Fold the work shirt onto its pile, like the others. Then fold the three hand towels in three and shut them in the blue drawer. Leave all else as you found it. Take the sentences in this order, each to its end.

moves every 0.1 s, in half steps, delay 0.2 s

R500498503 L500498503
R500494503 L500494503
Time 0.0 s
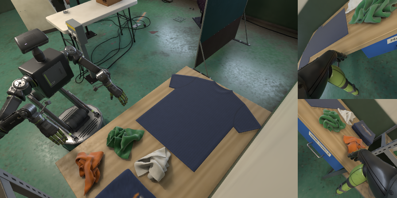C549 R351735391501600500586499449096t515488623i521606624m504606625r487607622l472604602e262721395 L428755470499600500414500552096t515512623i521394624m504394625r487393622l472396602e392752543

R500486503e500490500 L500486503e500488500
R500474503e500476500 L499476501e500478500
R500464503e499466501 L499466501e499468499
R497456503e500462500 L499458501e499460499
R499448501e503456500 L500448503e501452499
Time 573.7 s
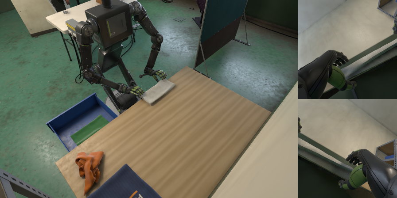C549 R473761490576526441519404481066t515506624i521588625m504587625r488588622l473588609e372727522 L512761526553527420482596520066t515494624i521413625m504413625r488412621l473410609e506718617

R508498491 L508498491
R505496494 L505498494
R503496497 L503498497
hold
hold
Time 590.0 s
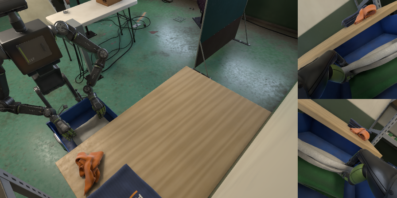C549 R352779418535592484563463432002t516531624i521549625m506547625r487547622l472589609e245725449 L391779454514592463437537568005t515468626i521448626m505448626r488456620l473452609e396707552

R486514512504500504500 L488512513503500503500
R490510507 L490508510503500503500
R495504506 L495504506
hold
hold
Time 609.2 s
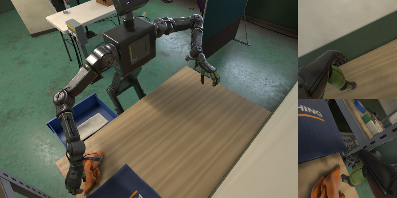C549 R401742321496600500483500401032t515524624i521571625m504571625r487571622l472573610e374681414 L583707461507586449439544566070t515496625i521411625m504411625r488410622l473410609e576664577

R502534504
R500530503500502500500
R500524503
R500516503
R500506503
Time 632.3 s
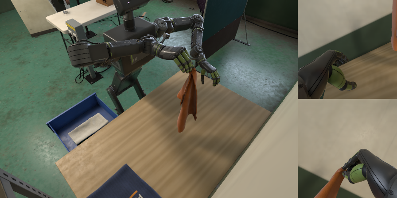C549 R535625404564562454543422455000t515535624i522550626m504547626r487547622l473549609e425603403 L583707461507586449439544566070t515496625i521411625m504411625r488410622l473410609e576664577

hold
hold
hold
hold
B499500500
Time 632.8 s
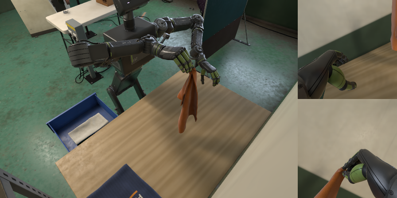C549 R535625404564562454543422455000t515535624i522550626m504547626r487547622l473549609e425603403 L583707461507586449439544566070t515496625i521411625m504411625r488410622l473410609e576664577

B492502500
B483504500
B472507500
B462509500
B454511500
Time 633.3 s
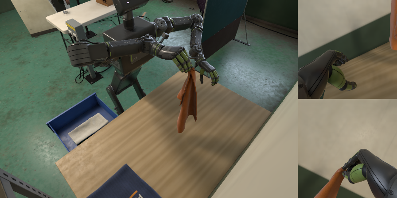C549 R533625407564562454543422455000t515535624i522550626m504547626r487547622l473549609e423603406 L581708464507586450439543566070t515496625i521411625m504411625r488410622l473410609e574664580

B447512501
B441514501
B437515500
R499498499 B435516500
B434516501
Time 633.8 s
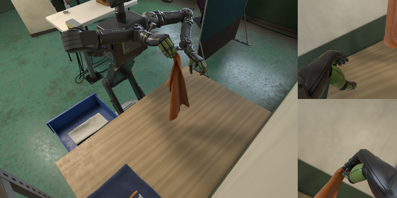C549 R518625433564562454543422455000t515535624i522550626m504547626r487547622l473549609e410603429 L567707490507586449439544566070t515496625i521411625m504411625r488410622l473410609e561663604

B435515501
B437515500
B441514500
B447513500
B455511500
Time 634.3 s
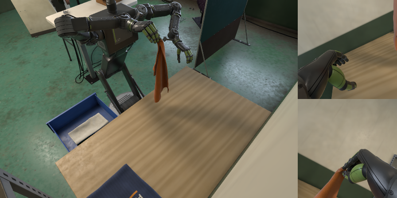C549 R501624465564561454543422455000t515535624i522550626m504547626r487547622l473549609e393603460 L550707522507586449439544565070t515496625i521411625m504411625r488410622l473410609e544664635

B463509500
B472506500
B482504500
B492502500
hold
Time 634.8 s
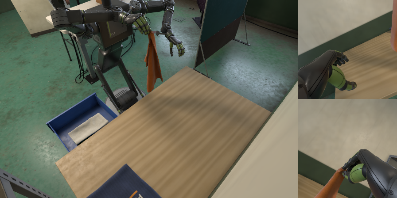C549 R490624484564561454543421455000t515535624i522550626m504547626r487547622l473549609e382603481 L539707541507586449439544565070t515496625i521411625m504411625r488410622l473410609e532664655

hold
hold
hold
hold
hold
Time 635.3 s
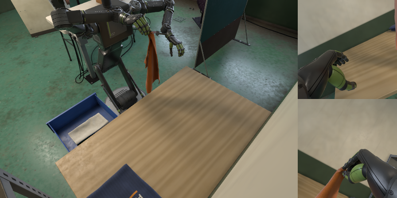C549 R491625483564562454543422455000t515535624i522550626m504547626r487547622l473549609e381603483 L539708540507586449438544566070t515496625i521411625m504411625r488410622l473410609e531664657

hold
hold
hold
hold
hold
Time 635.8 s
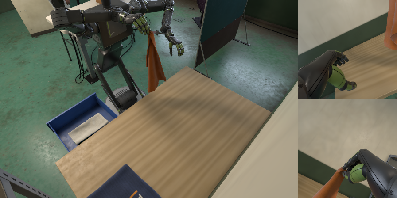C549 R490625484564562454543422455000t515535624i522550626m504547626r487547622l473549609e381603483 L539707541507586449438544566070t515496625i521411625m504411625r488410622l473410609e531664657

hold
Re503510491
Re508532477
R497498500e513550466
Re516558466
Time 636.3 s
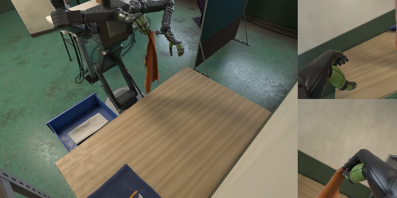C549 R490624484564561454543422455000t515535624i522550626m504547626r487547622l473549609e381604482 L539707541507586449438544565070t515496625i521411625m504411625r488410622l473410609e531664657

Re516558468
Re519558471
Re522558474
R496498502e519552480
Re512534487
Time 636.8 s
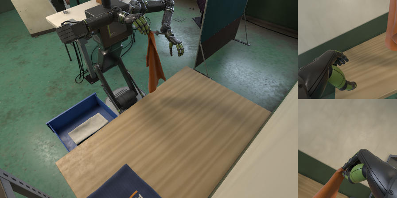C549 R490625484564562454543422455000t515535624i522550626m504547626r487547622l473549609e385618474 L539707541507586449438544566070t515496625i521411625m504411625r488410622l473410609e531664657

hold
hold
hold
hold
hold
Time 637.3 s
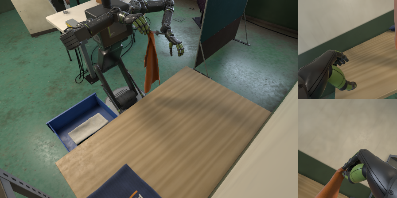C549 R490625484564561454543422455000t515535624i522550626m504547626r487547622l473549609e388625471 L539707541507586449438544566070t515496625i521411625m504411625r488410622l473410609e531663657

R496498499
hold
hold
hold
hold
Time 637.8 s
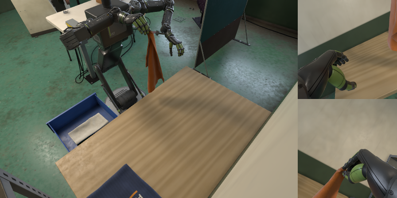C549 R490625484564561454543422455000t515535624i522550626m504547626r487547622l473549609e388625471 L539707541507586449438544566070t515496625i521411625m504411625r488410622l473410609e531664657

hold
hold
hold
hold
hold
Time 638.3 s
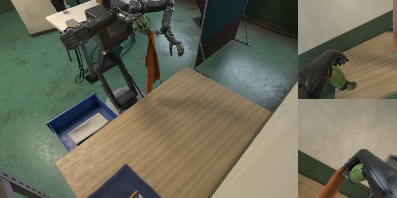C549 R490625484564561454543422455000t515535624i522550626m504547626r487547622l473549609e388625471 L539707541507586449438544566070t515496625i521411625m504411625r488410622l473410609e531664657

hold
hold
hold
hold
hold
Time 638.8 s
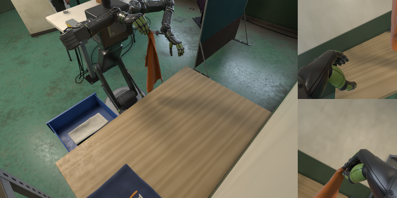C549 R490625484564561454543422455000t515535624i522550626m504547626r487547622l473549609e388625471 L539707541507586449438544566070t515496625i521411625m504411625r488410622l473410609e531664657

hold
hold
hold
hold
hold
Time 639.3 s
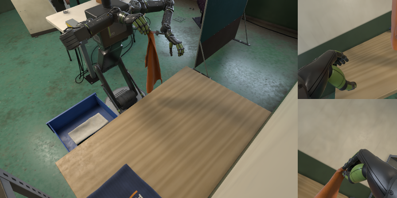C549 R490625484564561454543422455000t515535624i522550626m504547626r487547622l473549609e388625471 L539707541507586449438544566070t515496625i521411625m504411625r488410622l473410609e531664657

hold
hold
hold
hold
hold
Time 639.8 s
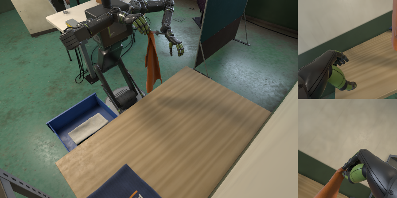C549 R490625484564561454543422455000t515535624i522550626m504547626r487547622l473549609e388625471 L539707541507586449438544566070t515496625i521411625m504411625r488410622l473410609e531664657

hold
hold
hold
hold
hold
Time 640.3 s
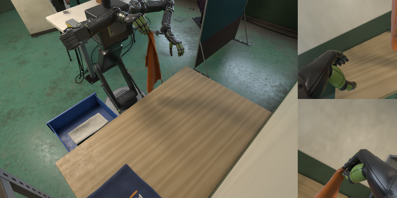C549 R490625484564561454543422455000t515535624i522550626m504547626r487547622l473549609e388625471 L539707541507586449438544566070t515496625i521411625m504411625r488410622l473410609e531664657

hold
hold
hold
hold
hold
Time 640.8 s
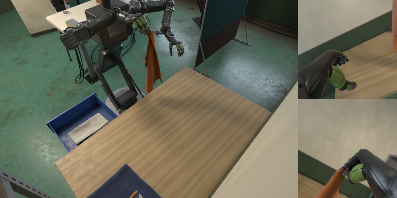C549 R490625484564561454543422455000t515535624i522550626m504547626r487547622l473549609e388625471 L539707541507586449438544566070t515496625i521411625m504411625r488410622l473410609e531664657

hold
hold
hold
hold
hold
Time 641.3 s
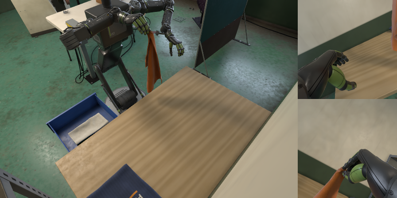C549 R490625484564561454543422455000t515535624i522550626m504547626r487547622l473549609e388625471 L539707541507586449438544566070t515496625i521411625m504411625r488410622l473410609e531664657

hold
hold
hold
hold
hold
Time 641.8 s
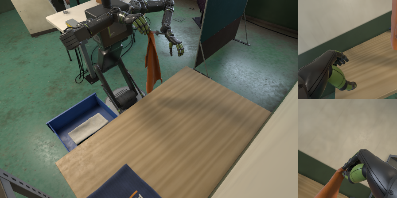C549 R490625484564561454543422455000t515535624i522550626m504547626r487547622l473549609e388625471 L539707541507586449438544566070t515496625i521411625m504411625r488410622l473410609e531664657

hold
hold
hold
hold
hold
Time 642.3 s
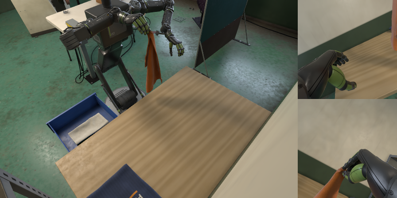C549 R490625484564561454543422455000t515535624i522550626m504547626r487547622l473549609e388625471 L539707541507586449438544566070t515496625i521411625m504411625r488410622l473410609e531664657

R487498496504498498500
R477500492508496497500e465502497
R464500488515492495500e442498500
R454502487518490495500e426500502
R449502485521490495500e419504504
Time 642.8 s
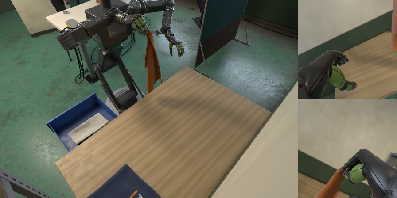C549 R488625483566563458543423453000t515535624i522550626m504547625r487547622l473549609e384626471 L539707541507586449438544566070t515496625i521411625m504411625r488410622l473410609e531664657

R447504486522488494500e415510508
R447504486524488495500e414512513
R447506489524488495500e416516517
R449504490522488494500e421520519
R449504493522488494500e424524522
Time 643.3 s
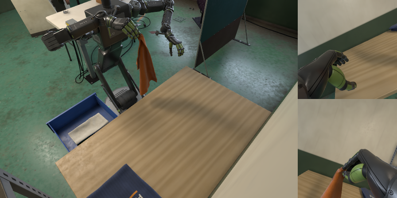C549 R475627480572566478545432442000t515535624i522550626m504547625r487547622l473549609e362627473 L539707541507586449438544566070t515496625i521411625m504411625r488410622l473410609e531664657

R447504495524488495500e427526525
R449504496524486495500e431530526
R449504499524486495500e437530529
R448504500525488494500
R448504503525488494500
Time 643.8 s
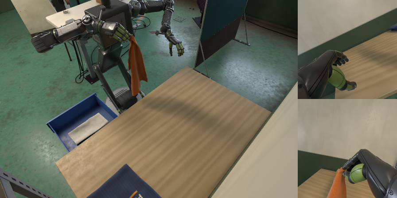C549 R462628479577563501548442434000t514536624i522550626m504547625r487547622l473549609e342634479 L539707541507586449439544566070t515496625i521411625m504411625r488410622l473410609e531664657

R449504504522488494500
R451504506521488495500
R456504508521488495500
R465504508517490497500
R475502506511492497500
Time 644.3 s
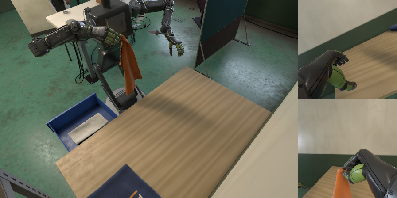C549 R448630481580556523553454428000t514536624i522550626m504547625r487547622l473549609e329646487 L539707541507586449439544566070t515496625i521411625m504411625r488410622l473410609e531664657

R486500503507496498500
R494498503
hold
hold
hold
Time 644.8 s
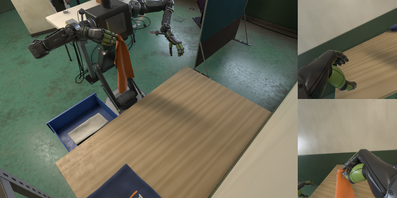C549 R444630482580552531555459427000t514536624i522550626m504547625r487547622l473549609e325651490 L539707541507586449439544566070t515496625i521411625m504411625r488410622l473410609e531664657

hold
R502498504
hold
hold
hold
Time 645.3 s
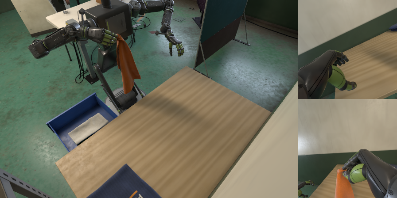C549 R444630482580552531555459427000t514536624i522550626m504547625r487547622l473549609e325651490 L539707541507586449439544566070t515496625i521411625m504411625r488410622l473410609e531664657

hold
hold
hold
hold
hold
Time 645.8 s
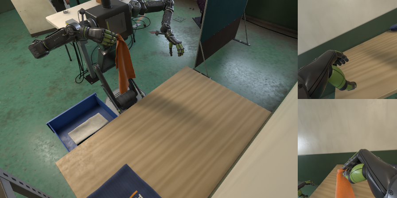C549 R444630482580552531555459427000t514536624i522550626m504547625r487547622l473549609e325651490 L539707541507586449439544566070t515496625i521411625m504411625r488410622l473410609e531664657

hold
hold
hold
hold
hold
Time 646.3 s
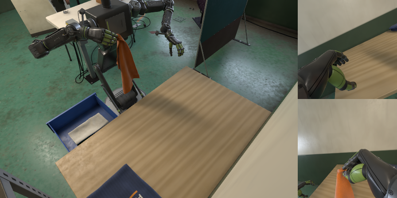C549 R444630482580552531555459427000t514536624i522550626m504547625r487547622l473549609e325651490 L539707541507586449439544566070t515496625i521411625m504411625r488410622l473410609e531664657

hold
hold
hold
hold
hold
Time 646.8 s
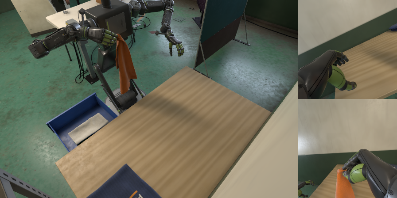C549 R444630482580552531555459427000t514536624i522550626m504547625r487547622l473549609e325651490 L539707541507586449439544566070t515496625i521411625m504411625r488410622l473410609e531664657

hold
hold
hold
hold
hold
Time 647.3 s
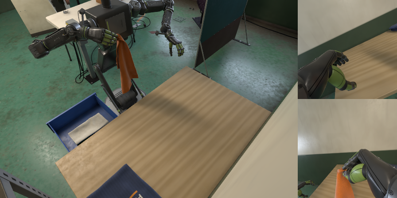C549 R444630482580552531555459427000t514536624i522550626m504547625r487547622l473549609e325651490 L539707541507586449439544566070t515496625i521411625m504411625r488410622l473410609e531664657

hold
hold
hold
hold
hold
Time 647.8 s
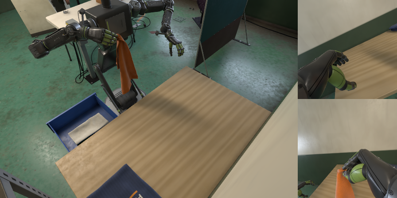C549 R444630482580552531555459427000t514536624i522550626m504547625r487547622l473549609e325651490 L539707541507586449439544566070t515496625i521411625m504411625r488410622l473410609e531664657

hold
hold
hold
hold
hold
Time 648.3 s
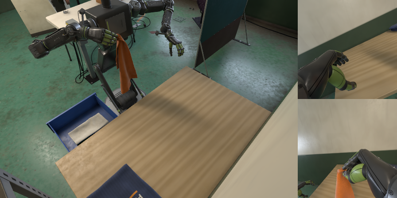C549 R444630482580552531555459427000t514536624i522550626m504547625r487547622l473549609e325651490 L539707541507586449439544566070t515496625i521411625m504411625r488410622l473410609e531664657

hold
hold
hold
hold
hold
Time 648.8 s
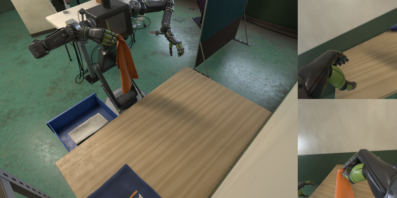C549 R444630482580552531555459427000t514536624i522550626m504547625r487547622l473549609e325651490 L539707541507586449439544566070t515496625i521411625m504411625r488410622l473410609e531664657

hold
hold
hold
hold
hold
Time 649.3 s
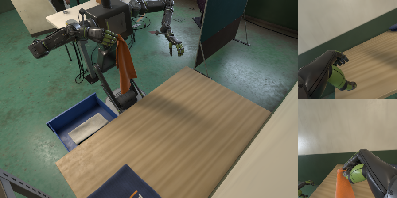C549 R444630482580552531555459427000t514536624i522550626m504547625r487547622l473549609e325651490 L539707541507586449439544566070t515496625i521411625m504411625r488410622l473410609e531664657

hold
hold
hold
hold
hold
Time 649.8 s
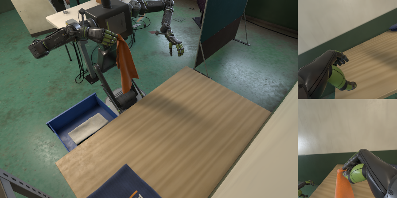C549 R444630482580552531555459427000t514536624i522550626m504547625r487547622l473549609e325651490 L539707541507586449439544566070t515496625i521411625m504411625r488410622l473410609e531664657

hold
hold
hold
hold
hold
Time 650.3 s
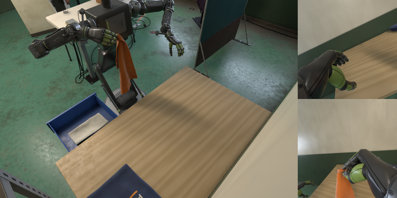C549 R444630482580552531555459427000t514536624i522550626m504547625r487547622l473549609e325651490 L539707541507586449439544566070t515496625i521411625m504411625r488410622l473410609e531664657

hold
hold
hold
hold
hold
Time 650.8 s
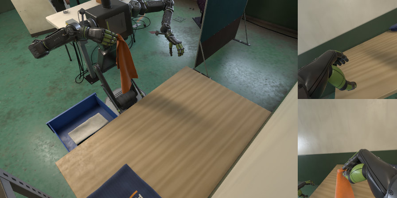C549 R444630482580552531555459427000t514536624i522550626m504547625r487547622l473549609e325651490 L539707541507586449439544566070t515496625i521411625m504411625r488410622l473410609e531664657

hold
Re499502499
Re499502499
Re499502499
R496498502e499502499
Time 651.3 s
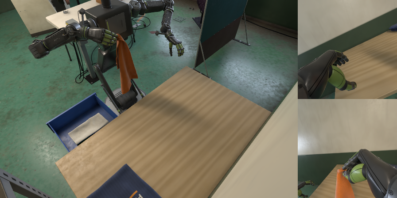C549 R444630482580552531555459427000t514536624i522550626m504547625r487547622l473549609e325651490 L539707541507586449438544566070t515496625i521411625m504411625r488410622l473410609e531664657

Re499502499
Re499500499
Re500500500
R499498501e500500500
Re521538481 Le499500501
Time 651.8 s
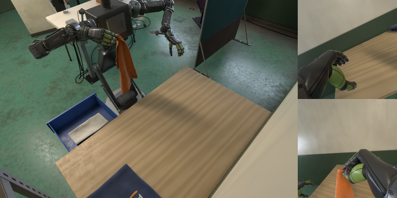C549 R444630482580552531555459427000t514536624i522550626m504547625r487547622l473549609e325651490 L539707541507586449439544566070t515496625i521411625m504411625r488410622l473410609e531664657

Re528550476
Re537562469
R506500508e550572462
R510500512499496501500e568586451
Re587590445
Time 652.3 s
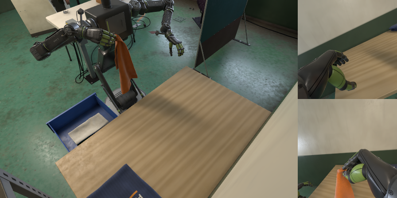C549 R442630480581551529553459426000t514536624i522550626m504547625r487547622l473549609e325654490 L539707541507586449439544566070t515496625i521411625m504411625r488410622l473410609e531664657

Re599592444
Re598580454
Re581560472
Re558544485
hold
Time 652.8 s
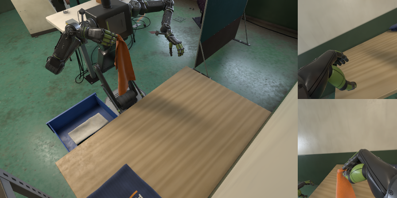C549 R445630482579552531555459427000t514536624i522550626m504547625r487547622l473549609e343674480 L539707541507586449438544566070t515496625i521411625m504411625r488410622l473410609e531664657

hold
hold
hold
hold
hold
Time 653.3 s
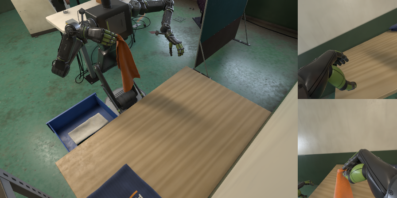C549 R444630482579552531555459427000t514536624i522550626m504547625r487547622l473549609e350679478 L539707541507586449438544566070t515496625i521411625m504411625r488410622l473410609e531664657

hold
hold
hold
hold
hold
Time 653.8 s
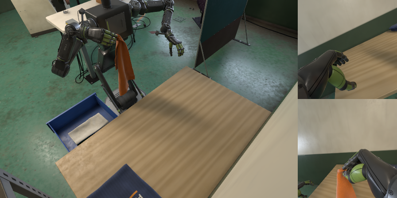C549 R444630482579552531555459427000t514536624i522550626m504547625r487547622l473549609e350679478 L539707541507586449438544566070t515496625i521411625m504411625r488410622l473410609e531664657

hold
hold
hold
hold
hold
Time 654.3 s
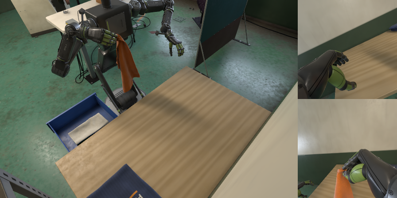C549 R444630482579552531555459427000t514536624i522550626m504547625r487547622l473549609e350679478 L539707541507586449438544566070t515496625i521411625m504411625r488410622l473410609e531664657

hold
hold
hold
hold
hold
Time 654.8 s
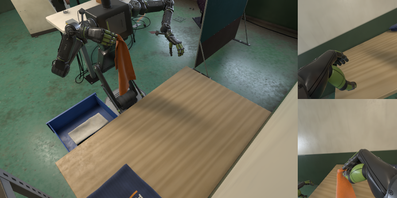C549 R444630482579552531555459427000t514536624i522550626m504547625r487547622l473549609e350679478 L539707541507586449438544566070t515496625i521411625m504411625r488410622l473410609e531664657

hold
hold
hold
hold
hold
